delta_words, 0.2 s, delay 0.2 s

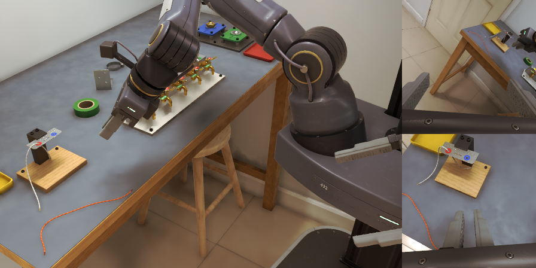R -182 501 708, -61 79 4, 7 0 100, 13. L 206 422 438, -90 42 14, -5 -41 91, 110. Camera 1384, 0 59 81, 100 0 0

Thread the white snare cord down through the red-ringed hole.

R right 16 up 37 away 1 tipright 5 open 36 L right 0 tipaway 0
